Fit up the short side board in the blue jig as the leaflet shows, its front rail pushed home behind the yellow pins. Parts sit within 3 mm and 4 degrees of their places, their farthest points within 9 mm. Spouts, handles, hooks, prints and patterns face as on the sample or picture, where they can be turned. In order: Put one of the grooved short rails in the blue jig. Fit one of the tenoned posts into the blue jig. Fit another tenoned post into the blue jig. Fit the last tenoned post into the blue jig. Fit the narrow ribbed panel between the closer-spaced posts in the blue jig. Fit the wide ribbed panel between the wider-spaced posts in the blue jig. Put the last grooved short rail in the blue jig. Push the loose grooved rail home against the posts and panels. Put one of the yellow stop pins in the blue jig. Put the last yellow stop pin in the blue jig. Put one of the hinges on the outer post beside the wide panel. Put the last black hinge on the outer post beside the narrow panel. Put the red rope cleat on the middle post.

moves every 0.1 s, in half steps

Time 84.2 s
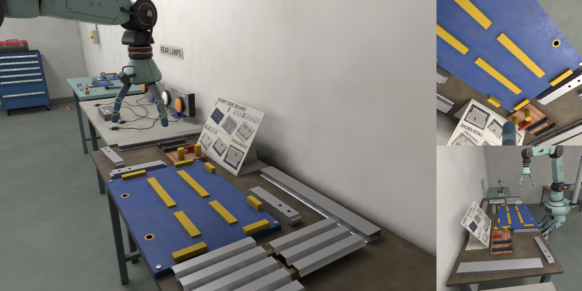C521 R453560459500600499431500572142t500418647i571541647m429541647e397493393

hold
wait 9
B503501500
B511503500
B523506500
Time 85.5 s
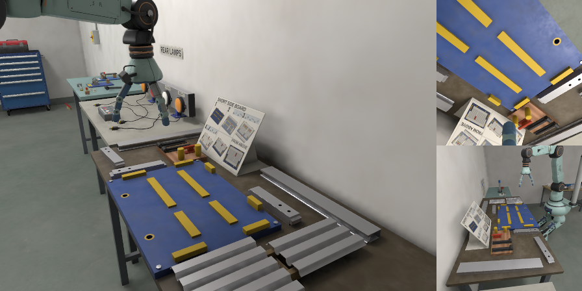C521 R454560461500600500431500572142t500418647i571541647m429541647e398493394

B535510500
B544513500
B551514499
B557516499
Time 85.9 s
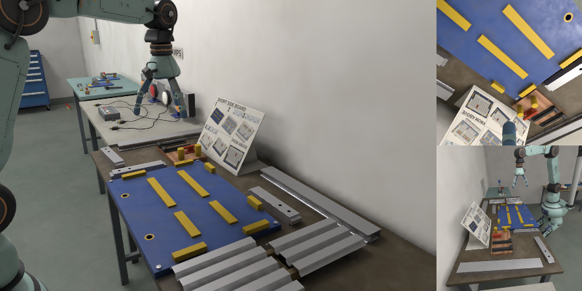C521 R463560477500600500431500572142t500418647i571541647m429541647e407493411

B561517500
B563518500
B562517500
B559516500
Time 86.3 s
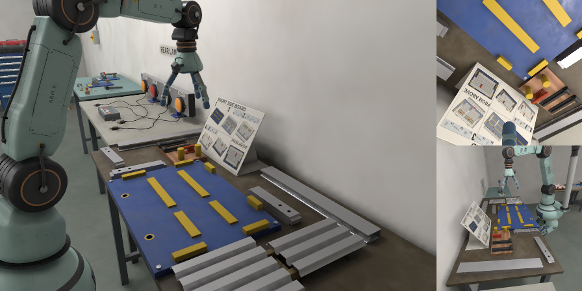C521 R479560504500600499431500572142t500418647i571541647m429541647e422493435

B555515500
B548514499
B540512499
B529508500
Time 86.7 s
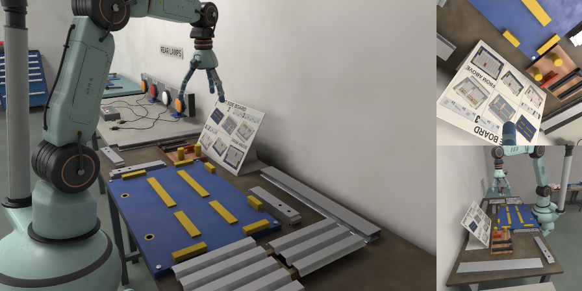C521 R489560521500600499431500573142t500418647i571541647m429541647e433493454

B518505500
hold
hold
hold
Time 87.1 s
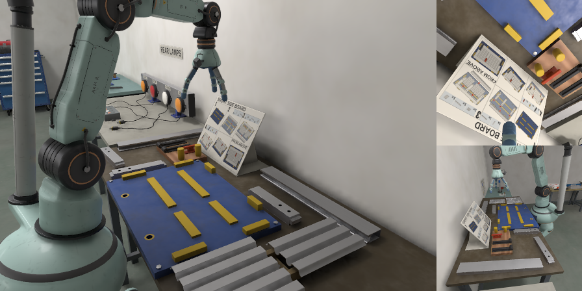C521 R491560524500600499431500573142t500418647i571541647m429541647e436493458

hold
hold
hold
hold
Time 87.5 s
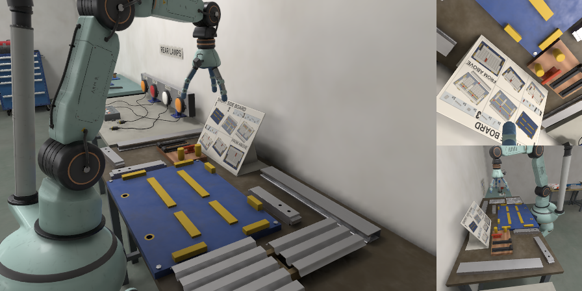C521 R491560524500600499431500573142t500418647i571541647m429541647e435493458

R516512491500510500500t500505500i495497500m505497500
R537528483500522500500t500512500i490494500m510494500
R559544473500534500500i490494500m510494500
R578558466500546500500t500509499i491495499m509495499
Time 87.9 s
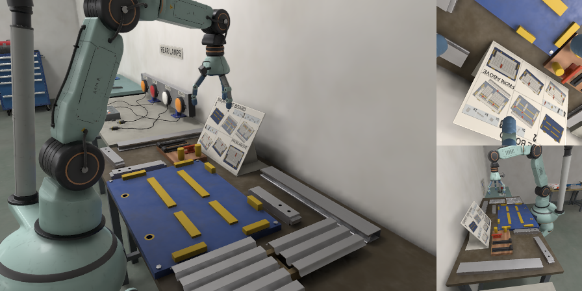C521 R499565521500600500443500582127t500428647i562536647m438536647e438494459

R589568461500554500500t500506500i491495500m509495500
R594572457500556500500t500506500i491495500m509495500
R596572456499556498500t500506500i496498500m504498500
R594570457499556498500t500507500i496498500m504498500
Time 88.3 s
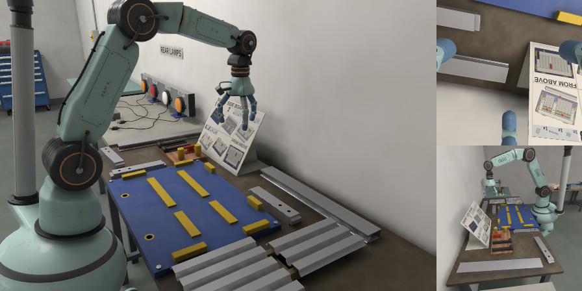C521 R518581511499600500480500598107t500436647i552530647m448530647e450500462

R596572456499558498500t500499500i496498500m504498500
R596572456499556498500t500507501i483490499m517490499
R594570459499554498500t500502500i499499500m501499500
R596572458499558498500t500505500i498498500m502499500
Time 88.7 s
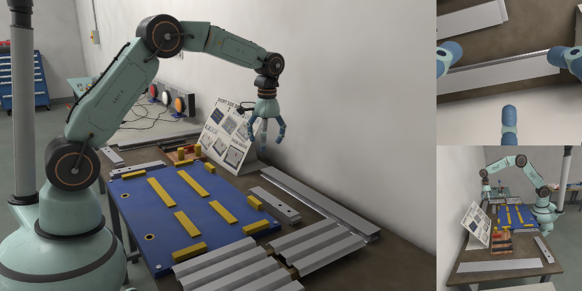C521 R541598501499600499528501596091t500442647i544525647m456525647e465510464

R596572458499558498500t500500499i508504500m492504500
R592570457499556498500
R592572457499556498500
R594572459499554498500
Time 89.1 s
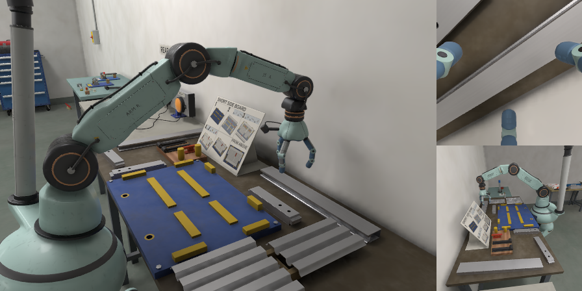C521 R559612492499600499562501579099t500442646i550528647m450528647e481526463

R589568462499552498500
R580560465501546498500
R559544473501536498500
R539528483499524498500
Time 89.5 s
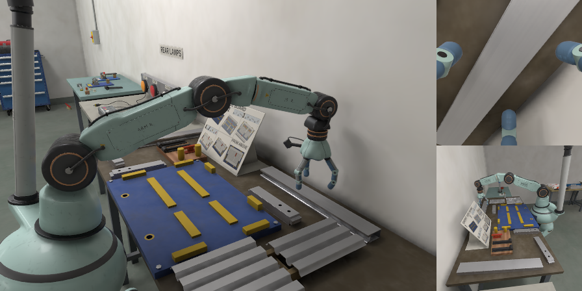C521 R576625484499600500584501554099t500442646i550528647m450528647e494547460

R519514493499512498500
hold
hold
R501498502
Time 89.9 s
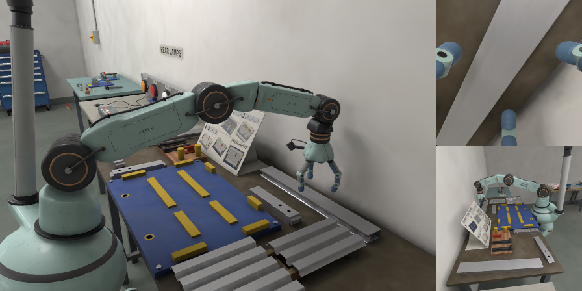C521 R578626483500600500587501549100t500442646i550528647m450528647e496551460

hold
hold
R500518500
R499534502
R499542502
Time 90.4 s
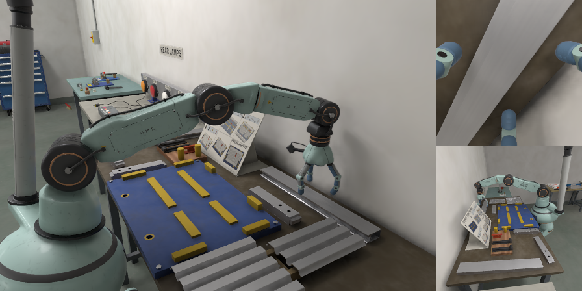C521 R578629483500600499587501549100t500442646i550528647m450528647e496553460

R500540500
R499538498
R500532500
R500518500
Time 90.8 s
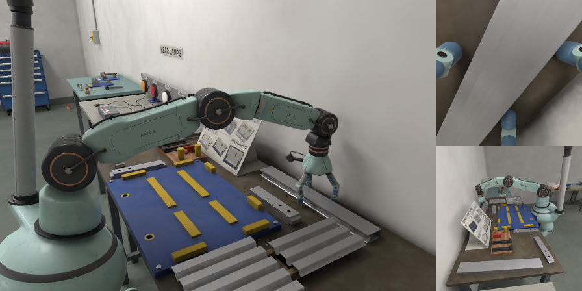C521 R578637484499600499587501549100t500442646i550528647m450528647e497556461

R500506500
hold
Rt500508500i495497500m505497500
Rt500514500i489494500m511494500
hold
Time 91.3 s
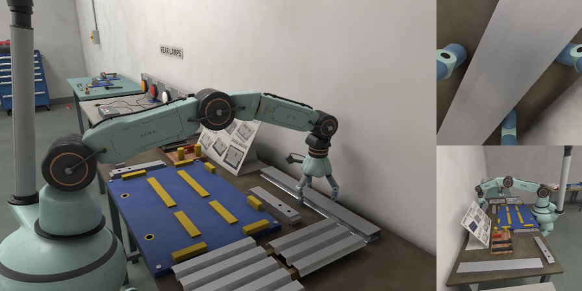C521 R578639484500600500587501549089t500449646i546526647m454526647e497556461

Rt500511500i489494500m511494500
Rt500511500i489494500m511494500
Rt500500501i497498500m510494500
Rt500498500i502501500m510493500
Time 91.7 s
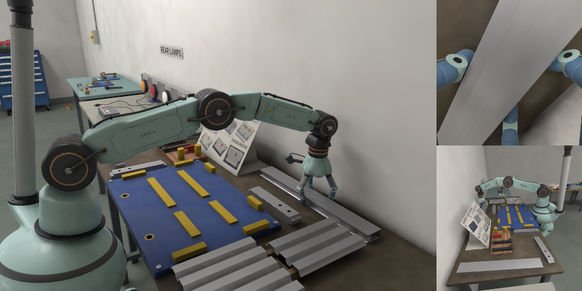C521 R578638484500600500587501549070t500457647i536522647m464523647e497556461

Rt500501499i500498499m507494499
Rt500510498i490493498m508494497
Rt500518496i481488495m515490494
Rt500522495i477486493m520486492
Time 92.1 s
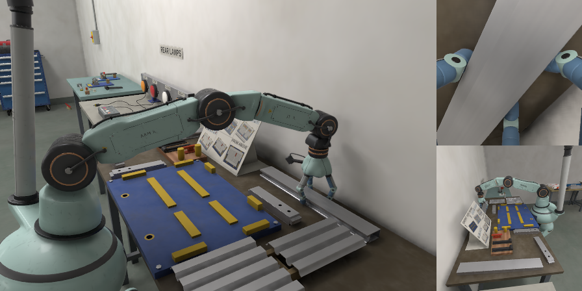C521 R578639484500600500587501549063t500456646i532521646m470521646e497556461

Rt500522495i482487494
Ri489487495m512485494
Rt500521495i493486496m509485495
Rm508484495
hold
Ri494485496m507483495
hold
hold
Ri495484496m506482495
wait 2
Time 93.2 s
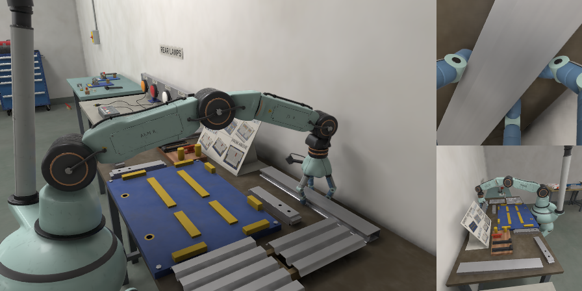C521 R578639484500600500587500549055t500456646i526519645m475519645e497556461

R498478501i496484496m505482496
R498454499
R495424495i497484497m504482496
R485402492
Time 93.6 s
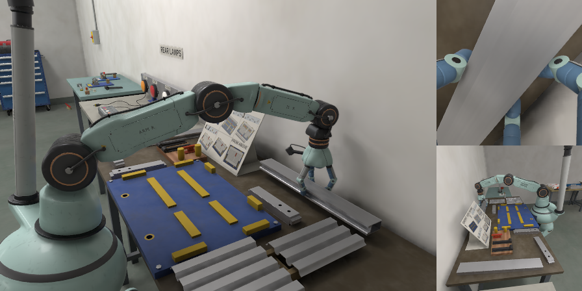C521 R577628483500600500587500549056t500456646i526519645m475519645e495551460

R462400482500500500500i498484496m504481495
R435416468
R411440458i499483496
R399470458
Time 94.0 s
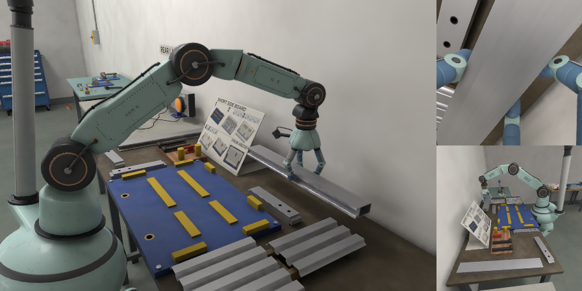C521 R565613477501600500587499549056t500456646i526519645m475519645e484526457

R392496478501500502500
R391510506
R395516532
R398516550501500504500
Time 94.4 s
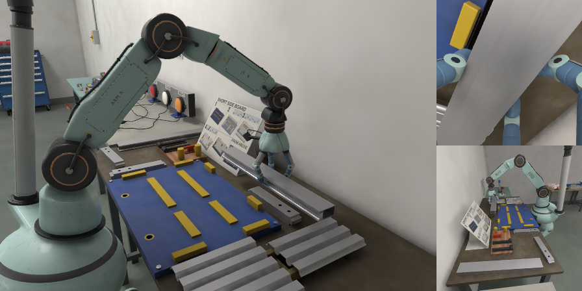C521 R539616479501600501587499549056t500455646i526518645m475519645e468510457

R395514556
R397510556
R395510556501500504500
R399510553
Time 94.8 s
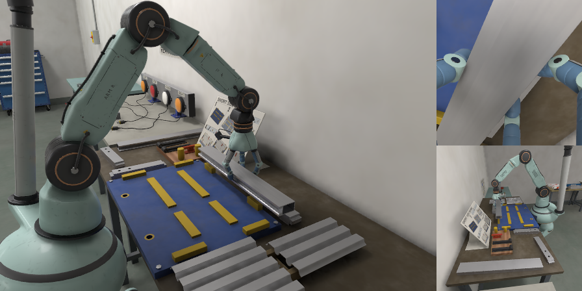C521 R517619491500600502587499549056t500455646i527518645m475519645e457503460

R411512546
R425516538501500504500
R449522525
R475524513
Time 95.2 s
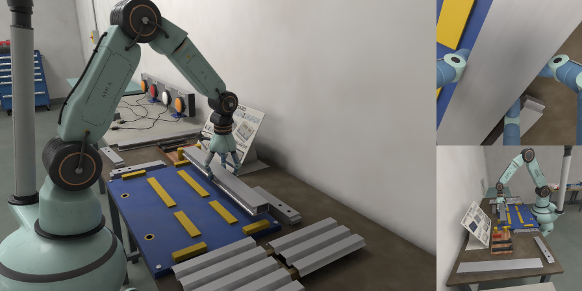C521 R503624499499600502587500549056t500455646i527518645m475518645e451501462

R491514505
hold
hold
R503494497i500484497
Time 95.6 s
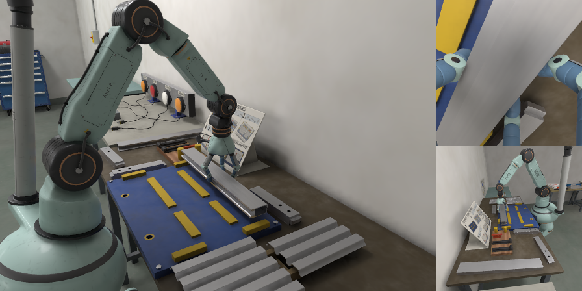C521 R502625499499600502587500549056t500455646i527518645m475518645e452502463

R505496496501502502500
R503510497
R501522498
R503518497
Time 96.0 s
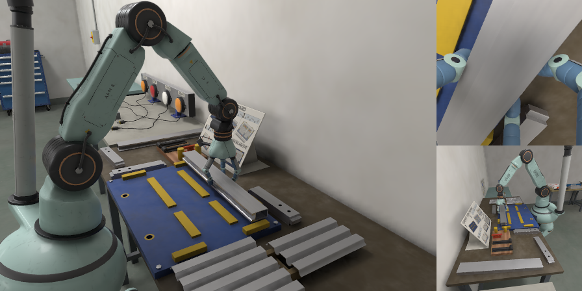C521 R503628498498600502588501548056t500455646i527518646m476519645e453503464

R505508495
R504502491
R502500491
R501500496
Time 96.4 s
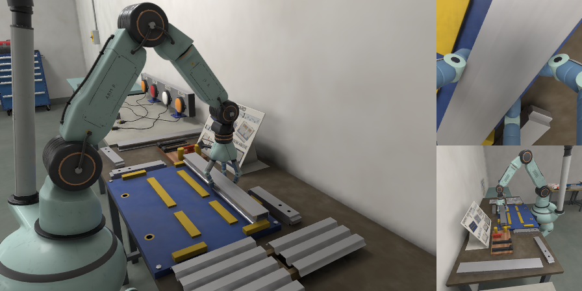C521 R504630497498600503588500548056t500455646i527518646m476518645e455504464

R501506498498500501500
R500512500496500499500
R501516502495498497500
R503510503
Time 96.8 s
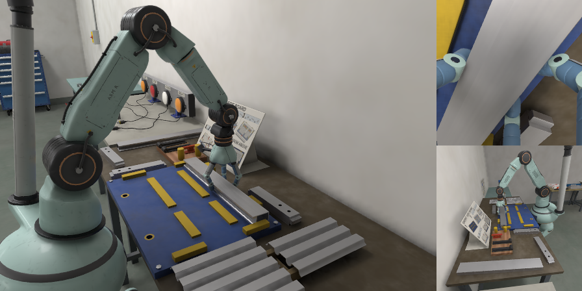C521 R504633497499600500588501548056t500455646i528518646m476518645e456505466

R508502506
R510496506
R510496506
hold
